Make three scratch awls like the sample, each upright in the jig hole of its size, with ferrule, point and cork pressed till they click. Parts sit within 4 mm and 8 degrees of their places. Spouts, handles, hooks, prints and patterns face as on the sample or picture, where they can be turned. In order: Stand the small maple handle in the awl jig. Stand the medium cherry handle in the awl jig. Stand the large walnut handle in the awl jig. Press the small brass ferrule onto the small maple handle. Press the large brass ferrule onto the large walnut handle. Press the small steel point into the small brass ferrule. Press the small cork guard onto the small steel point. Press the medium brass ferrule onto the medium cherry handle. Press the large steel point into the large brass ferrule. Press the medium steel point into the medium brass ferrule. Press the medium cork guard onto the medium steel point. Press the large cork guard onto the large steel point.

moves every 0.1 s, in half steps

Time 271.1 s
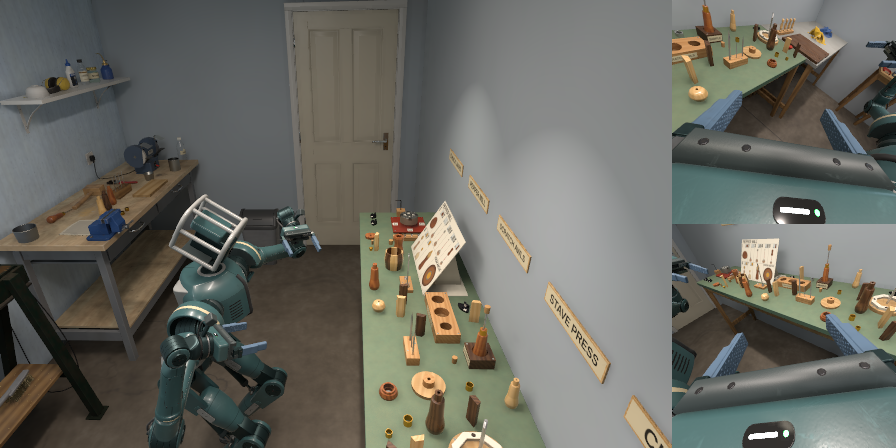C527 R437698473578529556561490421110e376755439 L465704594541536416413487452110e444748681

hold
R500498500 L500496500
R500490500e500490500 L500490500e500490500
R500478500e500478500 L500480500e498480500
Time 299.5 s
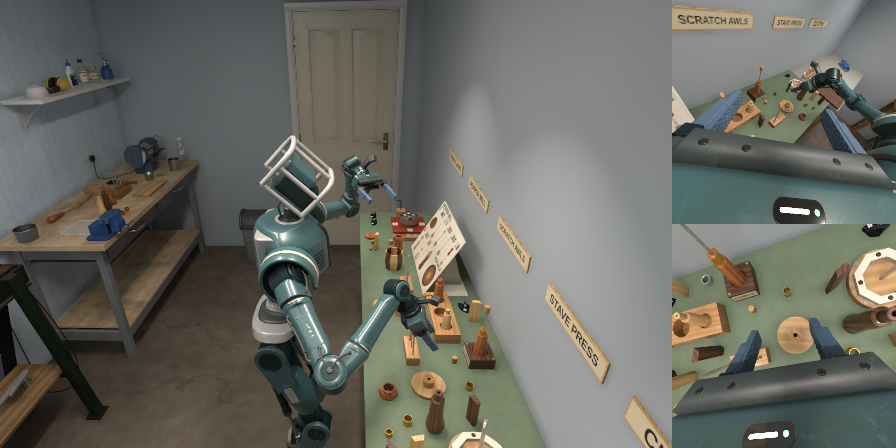C527 R568723488556583493489499401067e490709445 L538651597550536421419487443110e508695682

R480502394500522500500
R480502396500522500500
R480502394500522502500
R482506396500522502500
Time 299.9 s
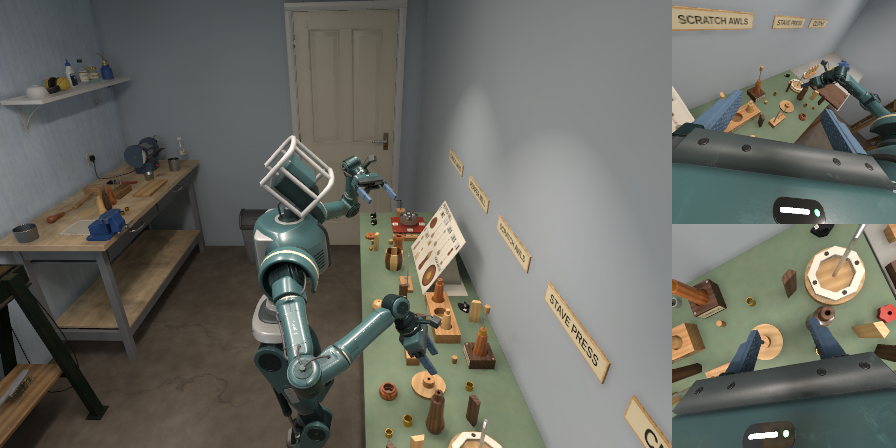C527 R564723465553583485473500404067e475700435 L538651597550536421419487443110e508695682

R484510402500522502500
R488514425498518500500
R492516447498512500500
R496512472
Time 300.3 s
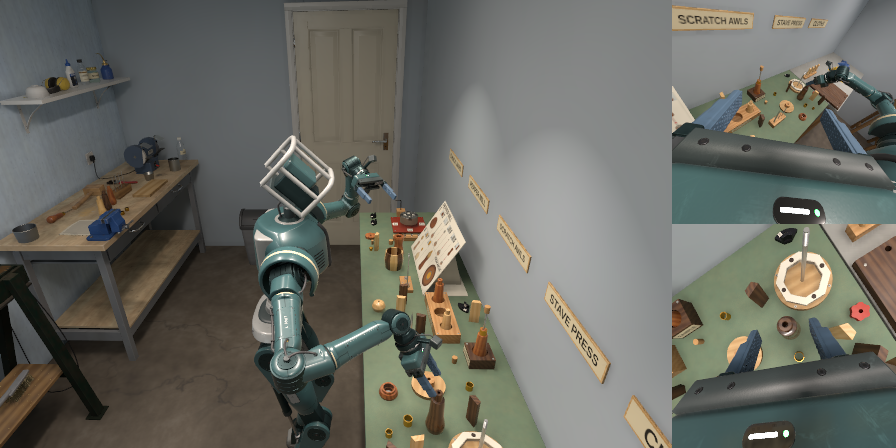C527 R561726451551583479463499407067e466690431 L538651597550536421419487443110e508695682

hold
hold
hold
hold
R504520502502502500500
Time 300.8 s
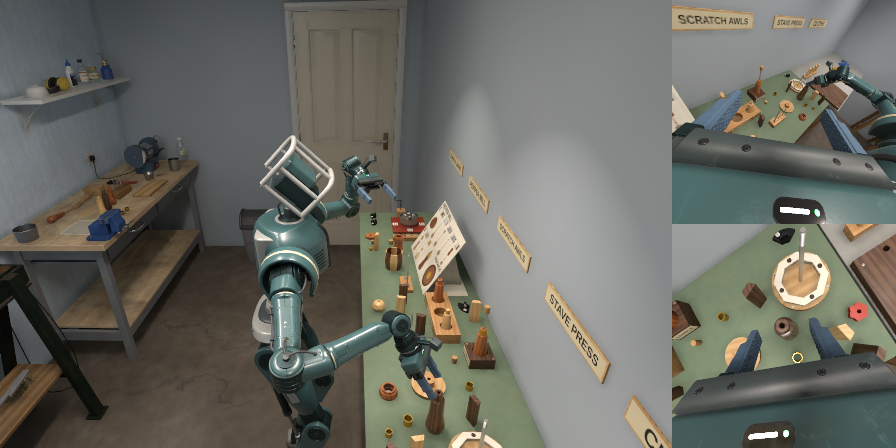C527 R561726450551583478462499407067e465690431 L538651597550536421419487443110e509695682

R508538501
R512550499
R512554499
R512554499
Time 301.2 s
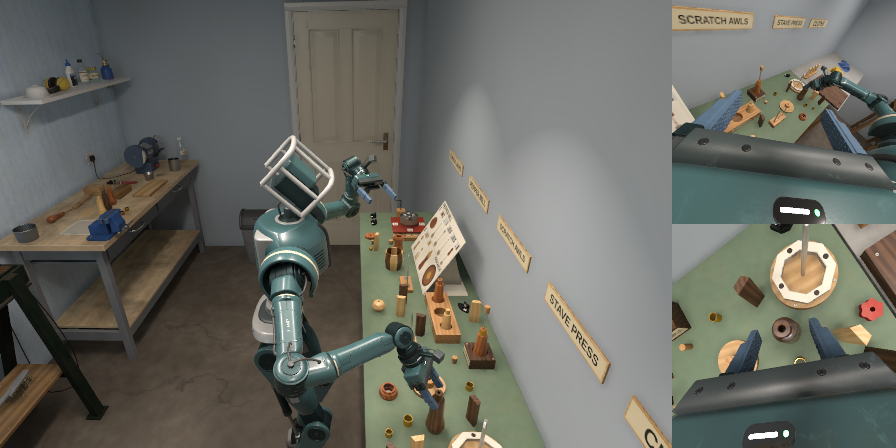C527 R564738450551584479461500408067e467695433 L538651597550536421419487443110e509695682

R510550495500500498500
R508544495
R506536496
R506528498
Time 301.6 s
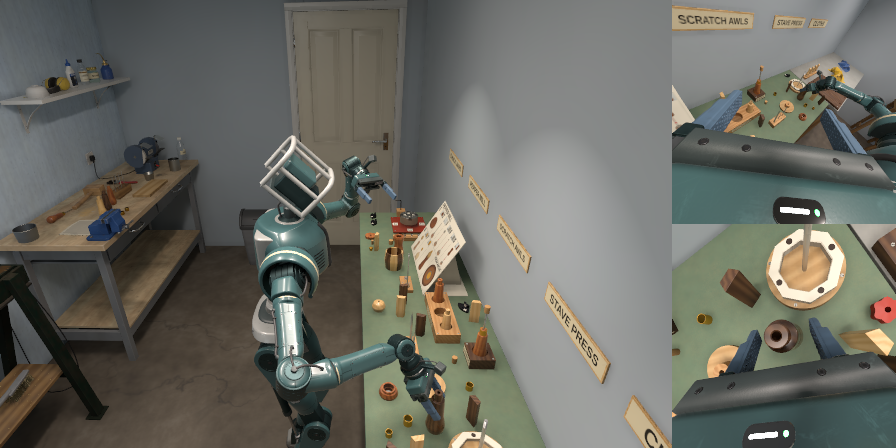C527 R566747449551583479461500408067e467700434 L538651597550536421419487443110e509695682

R506526498
R504514498
R500504500
hold
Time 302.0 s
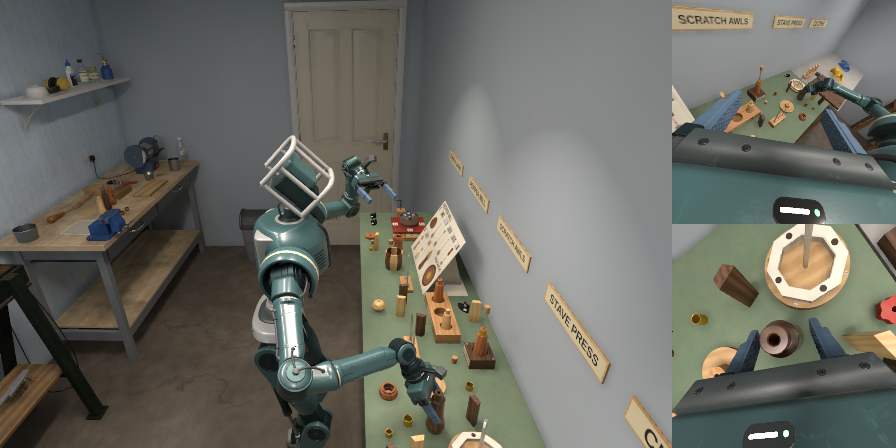C527 R566749449551583479461500408067e468702435 L538651597550536421419487443110e509695682

R500500500500500500460
R500500500500500500460
R500500500500500500460
R500498500500500500460
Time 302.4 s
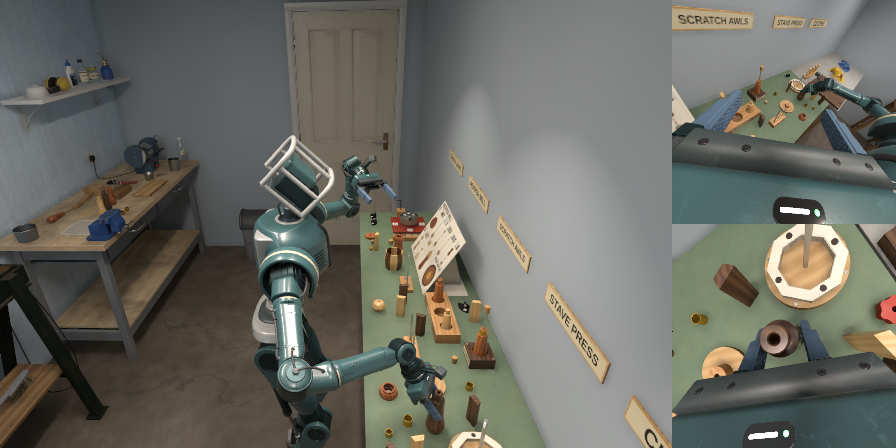C527 R566749449551583479461500408042e468702435 L538651597550536421419487443110e509695682

R500498500500500500460
R500500500500500500490
R500500500500500500490
R500500500500500500490
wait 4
R502474502500498500500
R504448506500496500500
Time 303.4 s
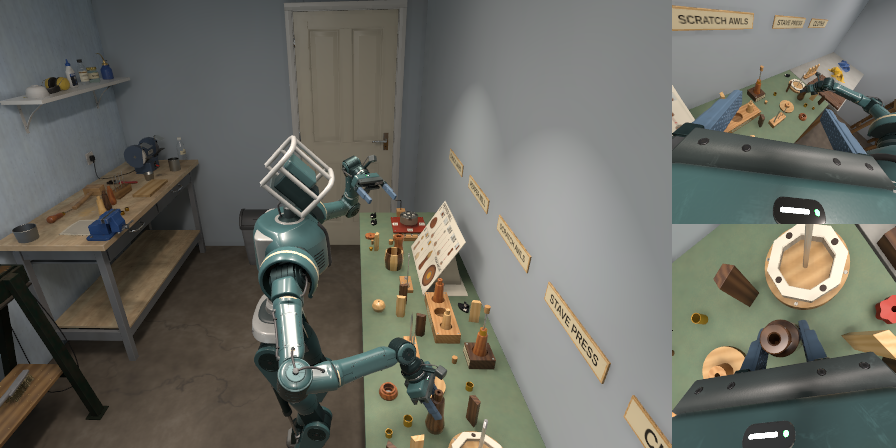C527 R567748449551583479462500408041e468701435 L539651597550536421419487443110e509695682

R510428525500488500500
R514420551500482500500
R520424572500478500500
R525434586500478500500
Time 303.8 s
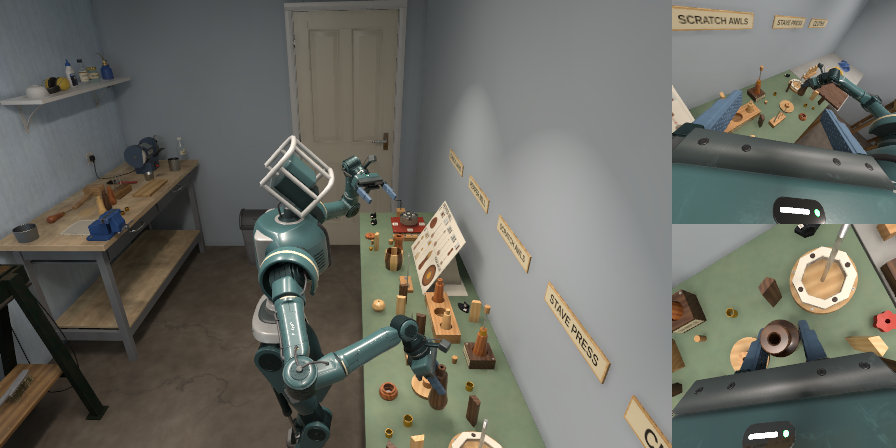C527 R569732459553583485473500404041e474701435 L538651597550536421419487443110e509695682

R527446592500478500500
R526452598500478500500
R528458601500478500500
R528462602500478500500
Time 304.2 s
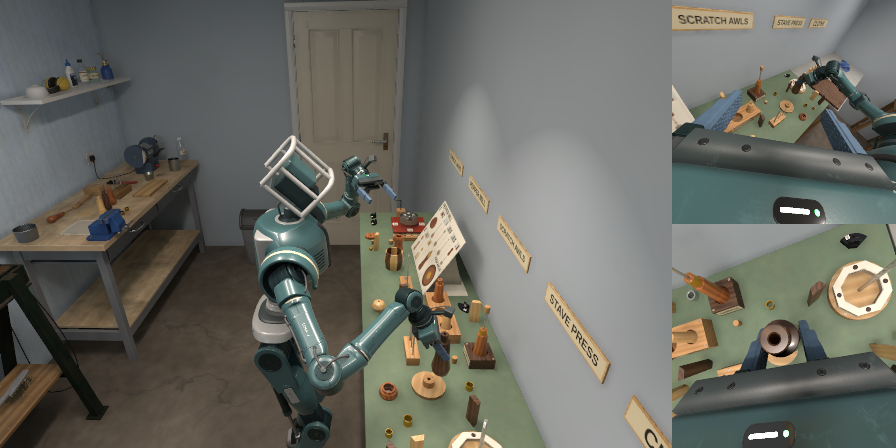C527 R575721480554584494489499401041e490706443 L538651597550536421419487443110e509695682

R528466602500478500500
R528470604502478498500
R528474604502478498500
R528476604500478500500
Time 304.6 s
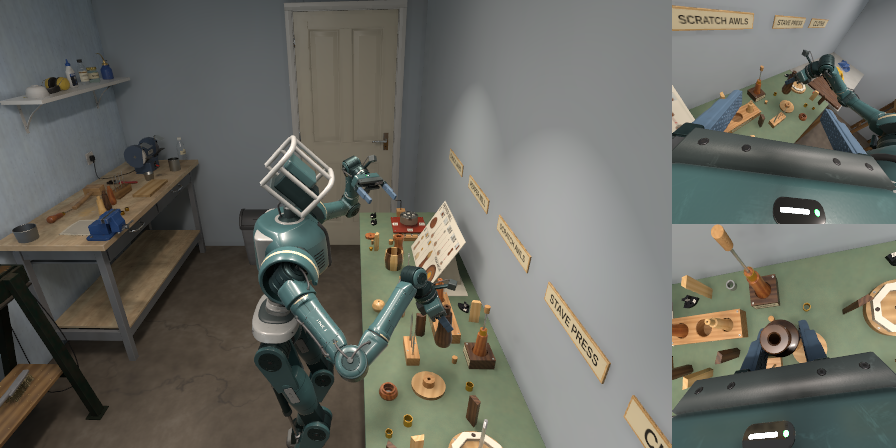C527 R581714503555583503506500400041e506708455 L538651597550536421419487443110e509695682

R528480604500478500500e563498567
R528482606500478500500e557498569
R526488608500478500500e553494570
R526492608502478500500
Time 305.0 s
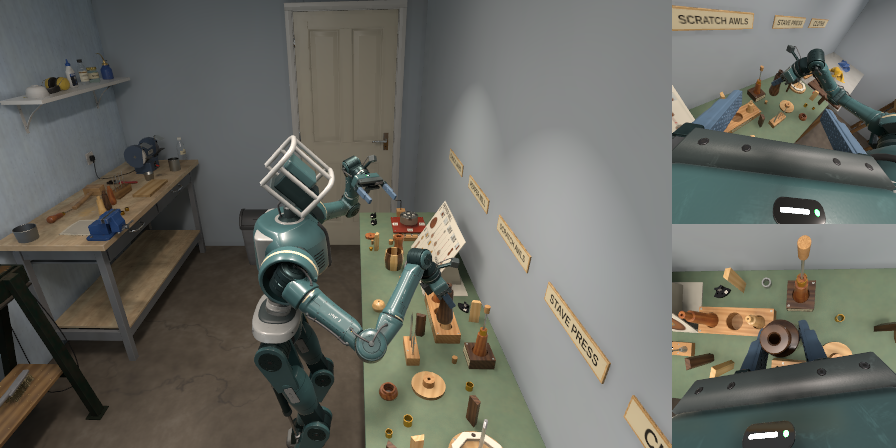C527 R587711526553584511522499402041e519706470 L538651597550536421419487443110e509695682

R528498606502478498500
R528502606500478498500
R526512606500478500500
R524524602502478500500
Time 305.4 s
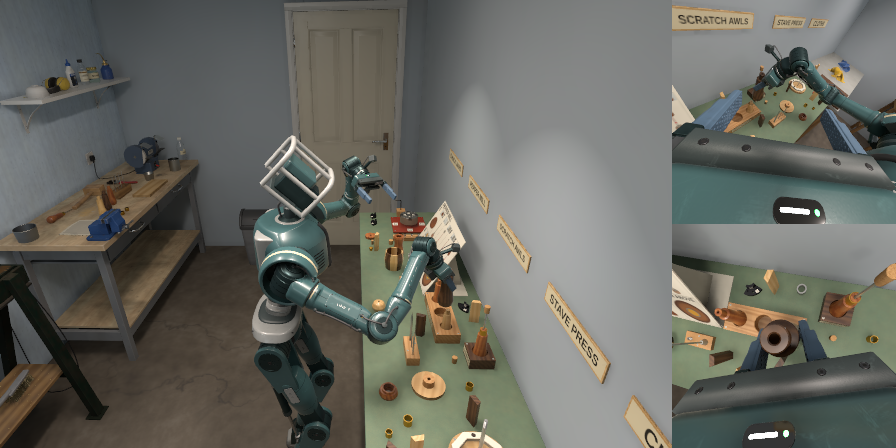C527 R594712549550584520538499407041e527704486 L539651597550536421419487443110e509695682

R523542596502478498500
R521558588500478498500
R515576569500478500500
R510586549502480500500e490536531
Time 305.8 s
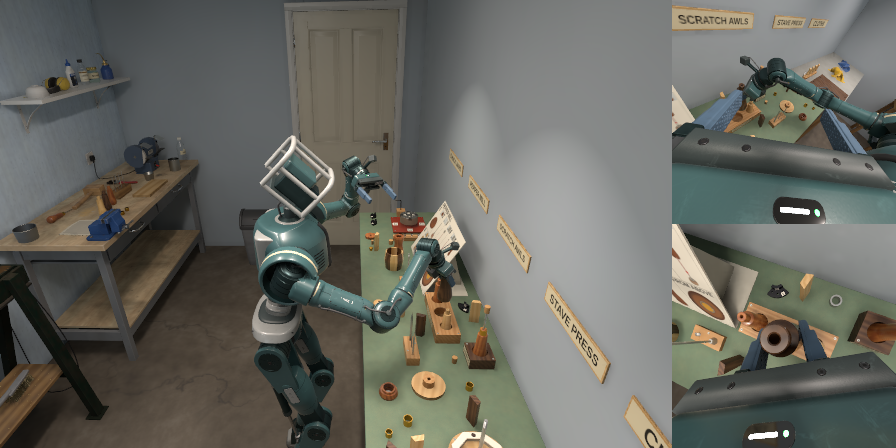C527 R598724568546584528553499415041e529706498 L538651597550536421419487443110e509695682

R504578524502484500500
R499560508500488500500
R500532500500494500500
hold
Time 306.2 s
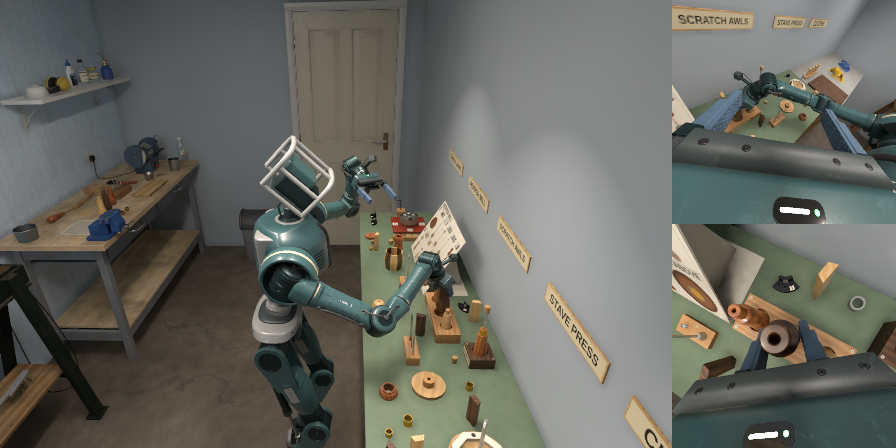C527 R599736572544584532560499420041e527711500 L539651597550536421419487443110e509695682

hold
hold
R498506496
R496512496500500498500
R498512496
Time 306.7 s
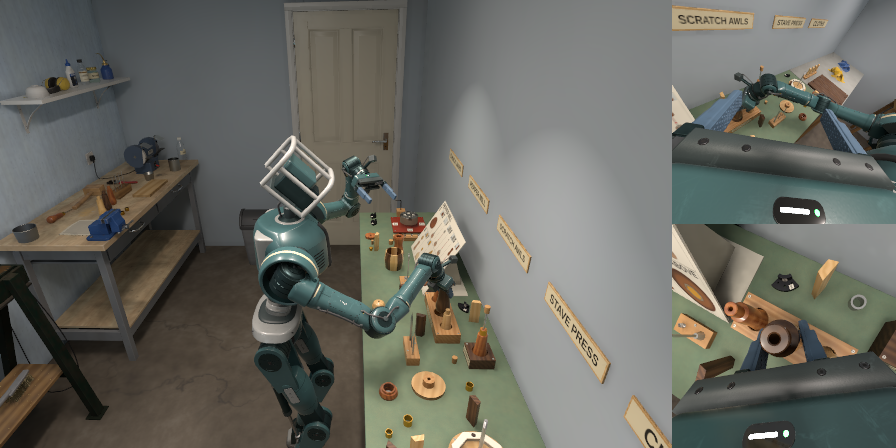C527 R599738571544584532561499420041e526712499 L539651597550536421419487443110e509695682

R498508498
R500516500
R500526502
R500532500
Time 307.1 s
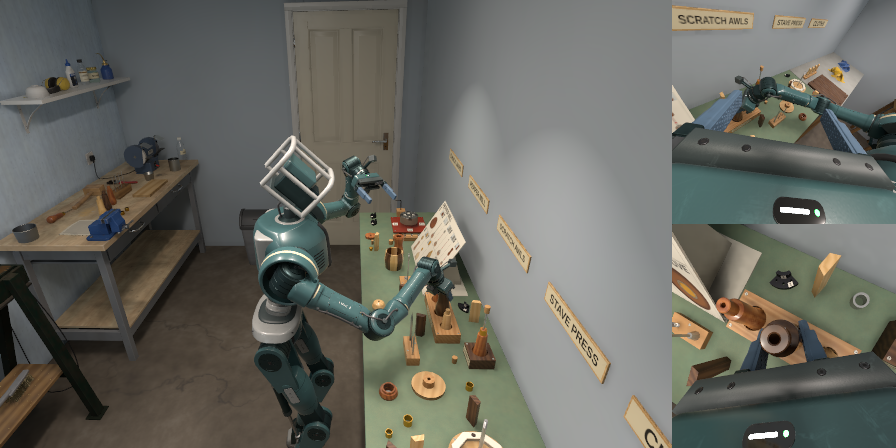C527 R599742571544584533561499420041e525714499 L538651597550536421419487443110e509695682

R498530500
R500524500
R500516500498500500526
R500508498
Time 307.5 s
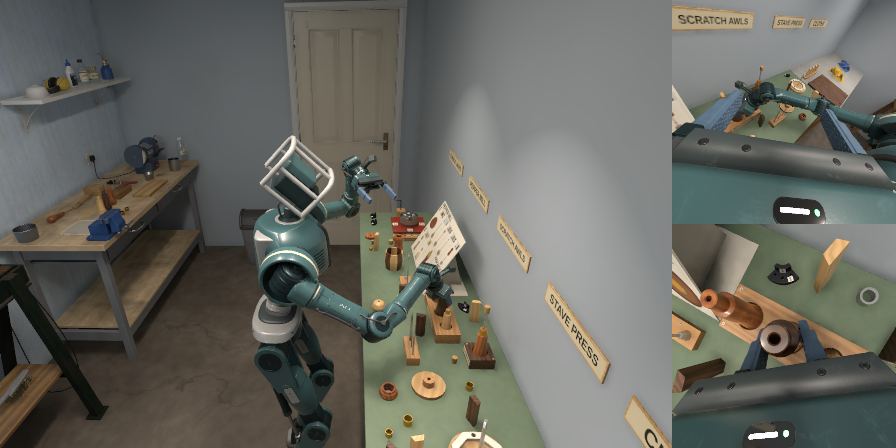C527 R599747571544584533561499421041e524716499 L538651597550536421419487443110e509695682

hold
hold
hold
hold
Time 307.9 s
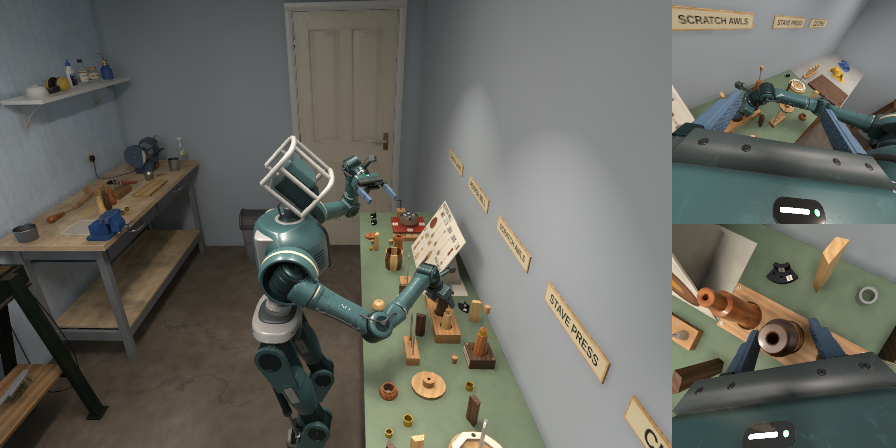C527 R599748571544584532561498421067e524716499 L538651597550536421419487443110e509695682

hold
hold
R490482493
R481462486
R476450478500504500500
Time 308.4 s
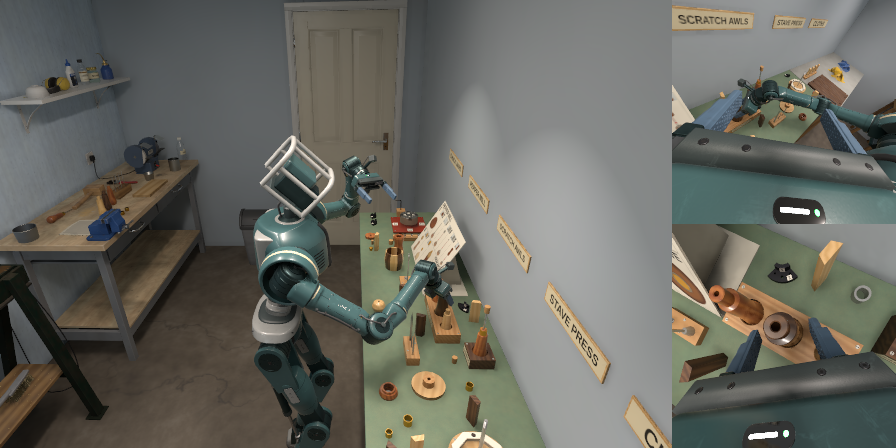C527 R596742569544584532560498420067e524715497 L538651597550536421419487443110e509695682

R472444474500508502500
R467434459500514502500
R464426443500520502472
R468434425500524502500e490492453
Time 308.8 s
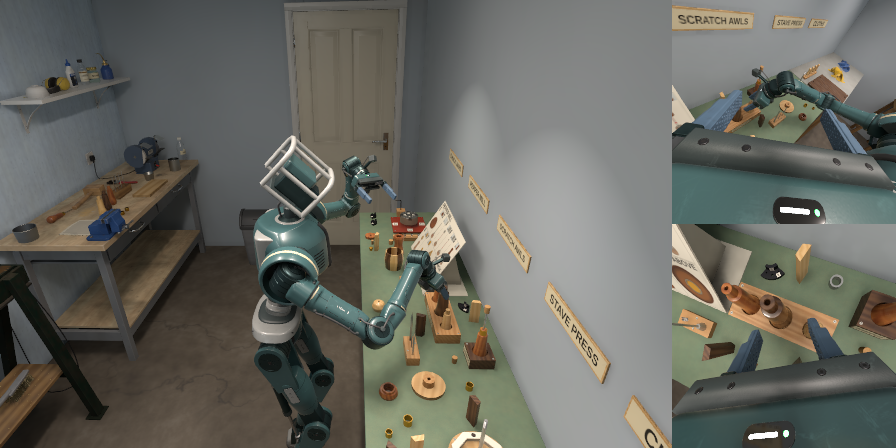C527 R588727559548584527550499414060e524712488 L538651597550536421419487443110e509695682

R471450411500526502500
R474468402500526502500
R474482394500526502500
R473496390500526502500
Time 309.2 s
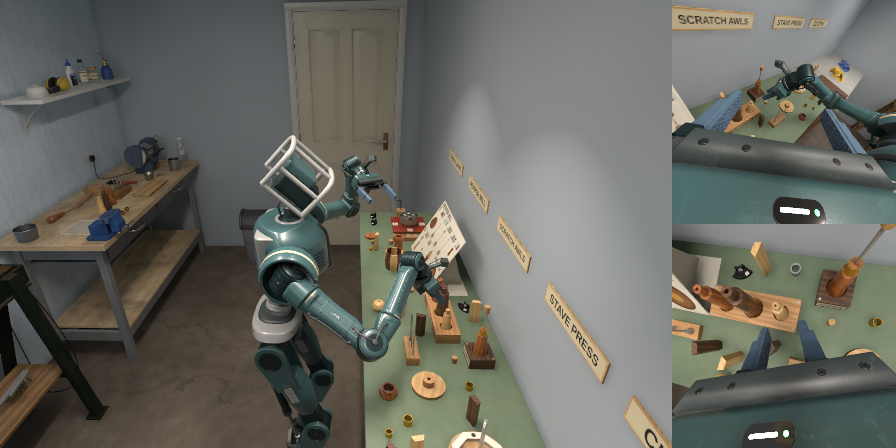C527 R582721537551584517532500405039e519712475 L538651597550535421419487443110e508695682

R470508391498526502500
R470516393498524502500
R468520395500524502500
R464524399500526502500
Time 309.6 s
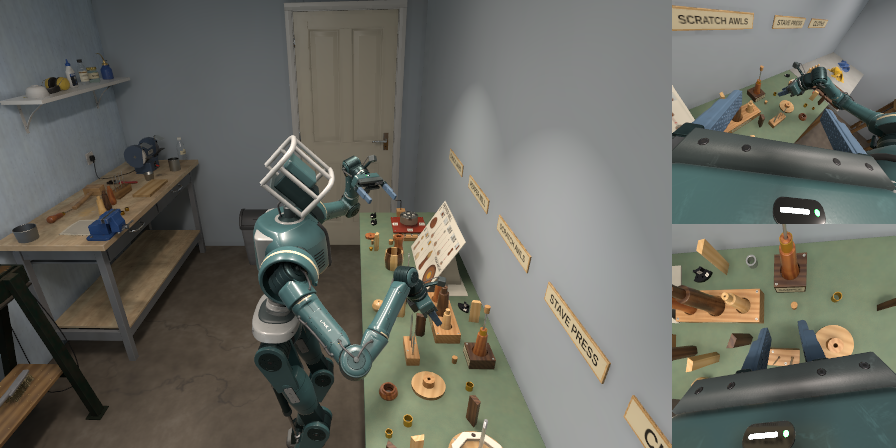C527 R575724514553584508514500401039e506713459 L538651597550536421419487443110e508695682

R460528401500526502500
R457532402500526502500
R453534404500526502500
R451536408500526502500
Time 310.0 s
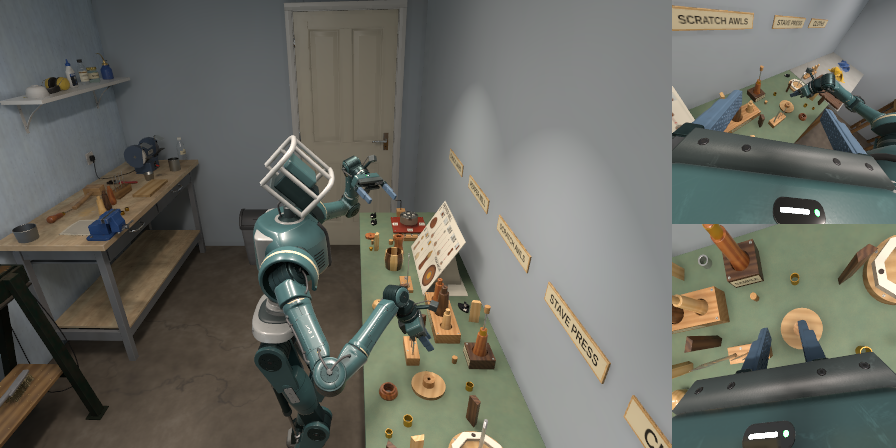C527 R565732493553585498495500400039e489711446 L538651597550536421419487443110e508695682

R447536410498526502500
R445536411498524502500
R441538411500526502500
R438540415500526502500
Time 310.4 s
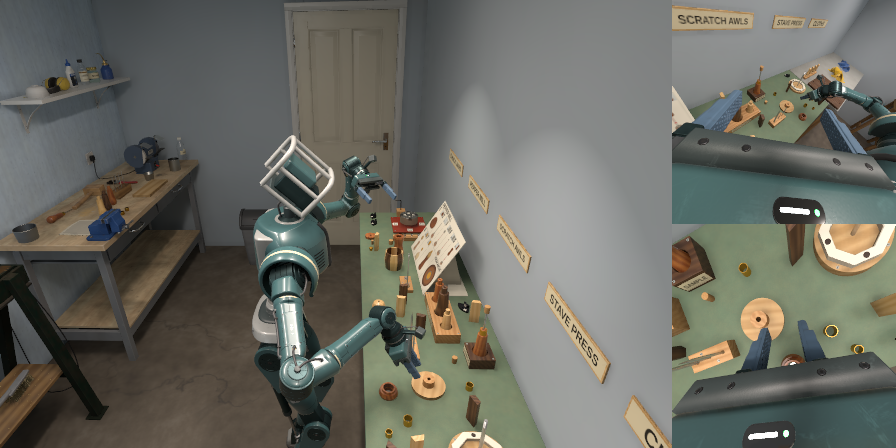C527 R555739476551585489478500402039e469700434 L538651597550536421419487443110e508695682

R436540419500526500500
R434540423500524500500
R432540426500524502500
R430542426500526502500
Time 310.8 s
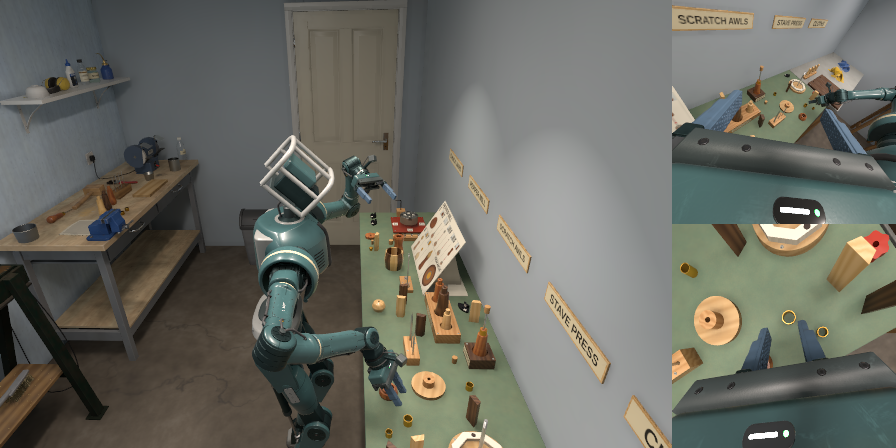C527 R538749457547586478458500409039e459671430 L538651597550535421419487443110e508695682

R433542433500524502500
R446538448500520502500
R463532463500514502500
R481518480500508502500
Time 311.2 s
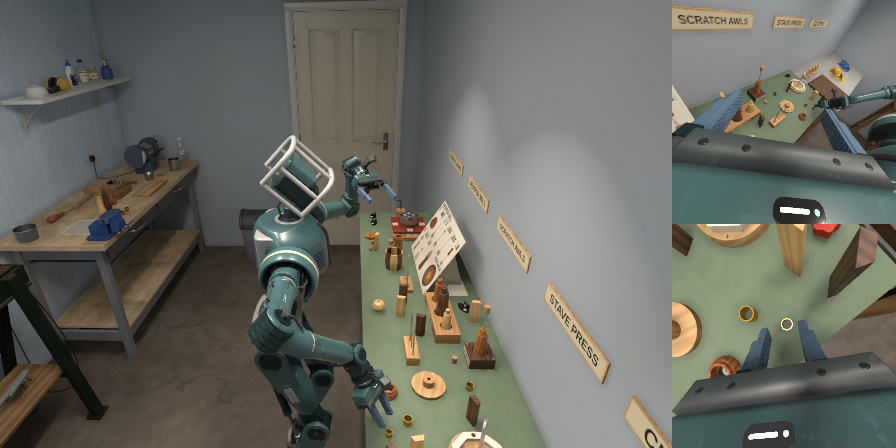C527 R528756447543586473447500415039e458659432 L538651597550536421419487443110e508695682

R494506494
hold
hold
R504516498
R510532497500500498500
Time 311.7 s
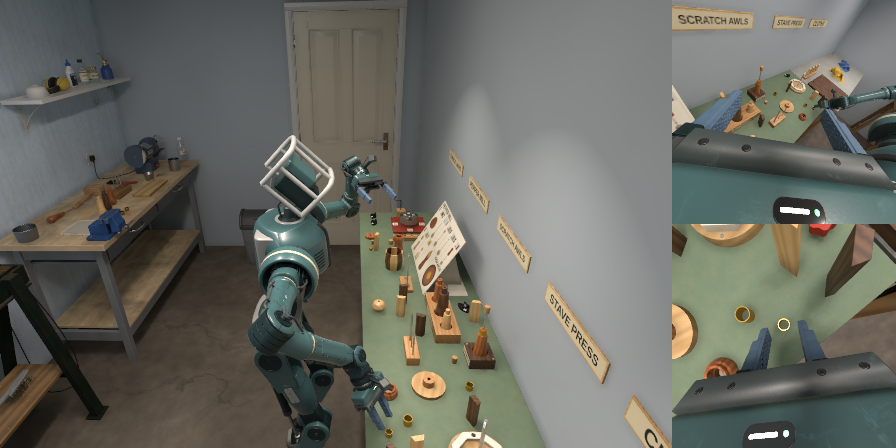C527 R528757446542586473446500416039e458661431 L538651597550536421419487443110e508695682

R512540497
R512540495
R511534493
R506526494
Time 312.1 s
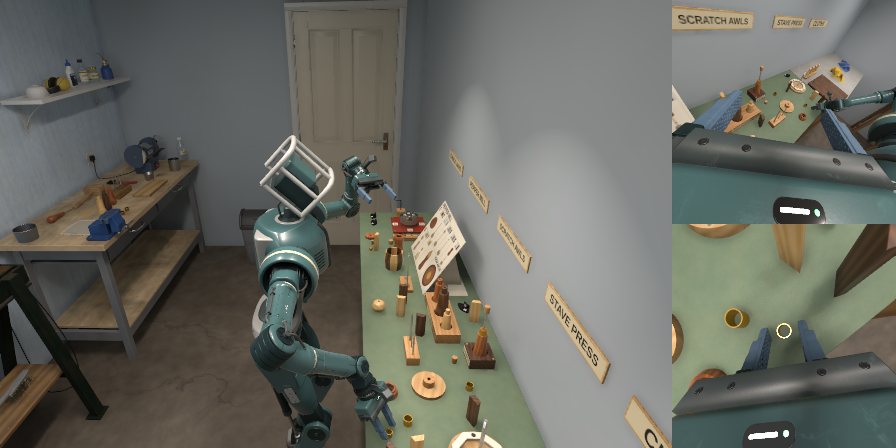C527 R531766445543586473446500416039e458671430 L538651597550536421419487443110e508695682

R502514498
hold
hold
R500498500500500500461
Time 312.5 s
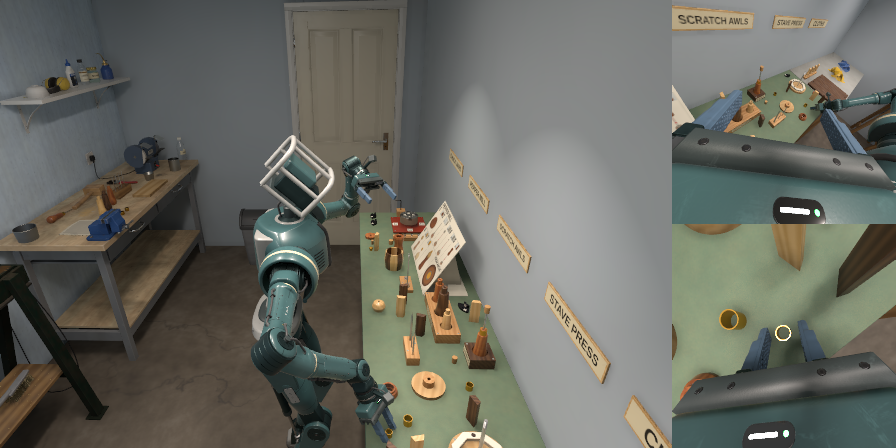C527 R531768445543586473446500416039e458673430 L538651597550536421419487443110e508695682

hold
hold
hold
hold
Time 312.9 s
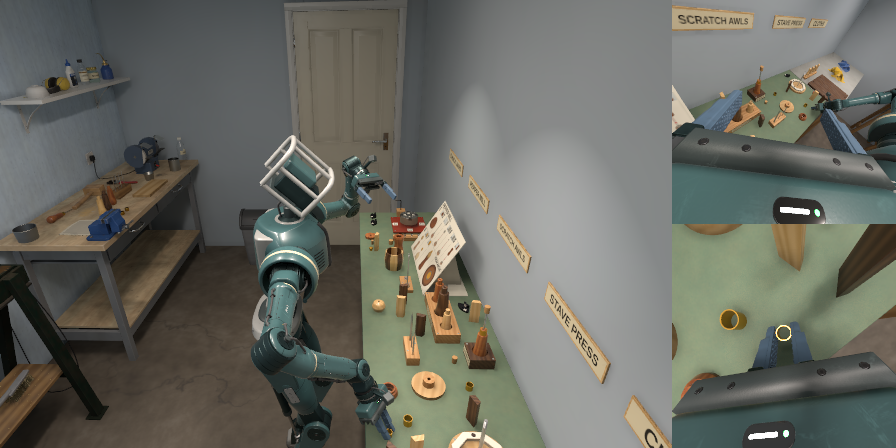C527 R531768445543586473446500416019e458673430 L538651597550536421419487443110e508695682

hold
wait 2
R502482502
R506462506500498500500
R518454525500492500500
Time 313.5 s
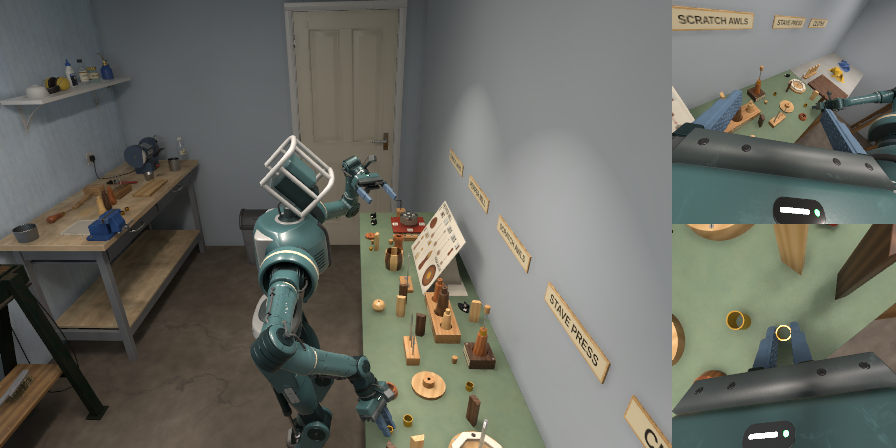C527 R532764446543586473447500415019e458670430 L538651597550536421419487443110e508695682

R530454547500486500500
R541456565500484500500
R550456578500482500500
R554456584500480500500
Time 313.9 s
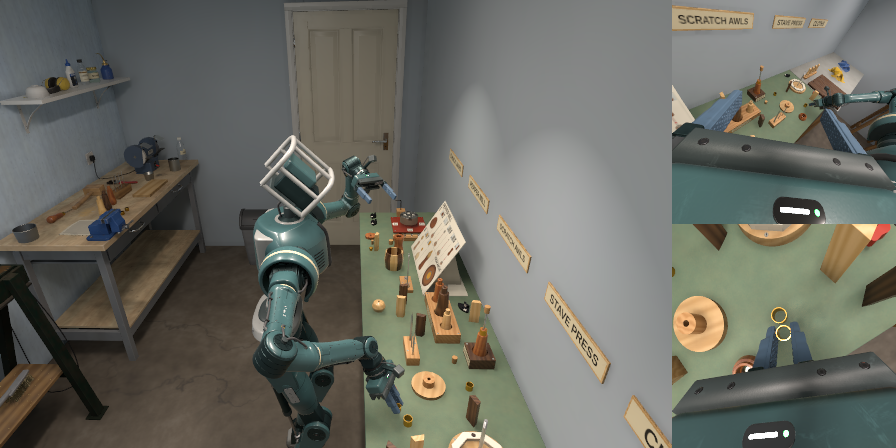C527 R540754459546586478457500410019e459678430 L538651597550536421419487443110e508695682

R556458585500478500500
R555462587500478500500
R557464589500480500500
R555464587500480500500
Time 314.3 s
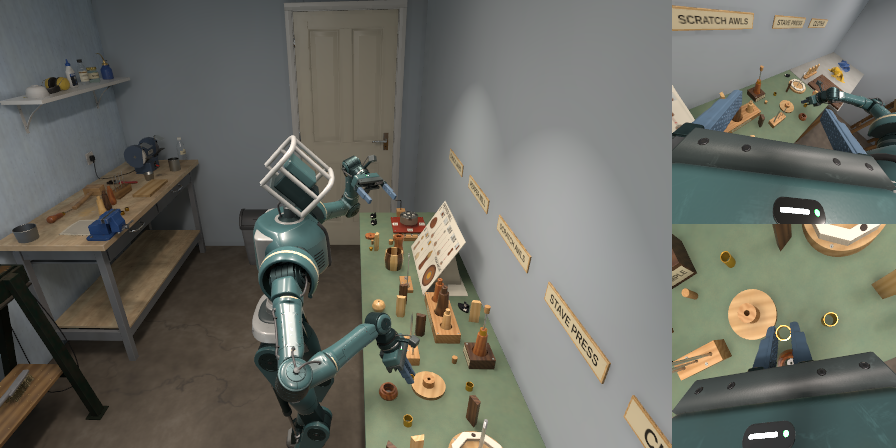C527 R552745478549586485472499404019e470704436 L538651597550536421419487443110e508695682

R555466589500480500500
R555468589500480500500
R555468589500478498500
R555470589500478498500
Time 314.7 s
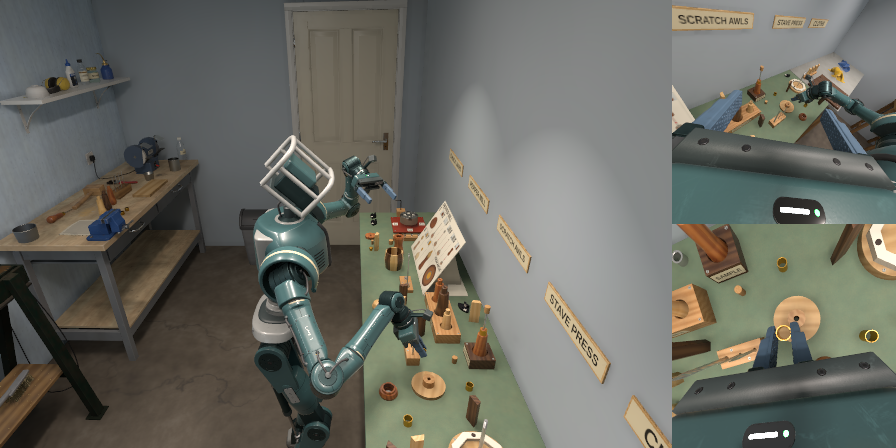C527 R564738497550586493487499401019e489716448 L539651597550536421419487443110e508695682

R555472589500480500500
R557472591500480500500
R555474591500480500500
R555476591502480500500
